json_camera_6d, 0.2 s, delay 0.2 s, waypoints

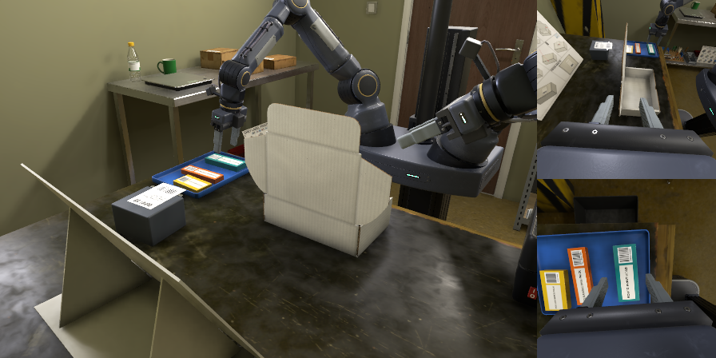R -132 -105 1283, -17 84 52, 57 -35 74, 67. L 248 -73 718, -65 32 69, 61 -34 72, 46. Base. Camera 515, -1 -91 -42
{"right": {"position": [-0.132, -0.105, 1.283], "rotation": [-0.803, -0.422, 0.421, 0.572, -0.348, 0.743], "gripper": 0.067}, "left": {"position": [0.248, -0.073, 0.718], "rotation": [-0.461, -0.887, -0.024, 0.609, -0.336, 0.719], "gripper": 0.046}, "base": [0.000, 0.000, 0.000]}

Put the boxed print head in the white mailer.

{"right": {"position": [-0.133, -0.079, 1.293], "rotation": [-0.804, -0.421, 0.420, 0.572, -0.349, 0.743], "gripper": 0.067}, "left": {"position": [0.248, -0.074, 0.719], "rotation": [-0.461, -0.887, -0.024, 0.609, -0.336, 0.719], "gripper": 0.046}, "base": [0.000, 0.000, 0.000]}
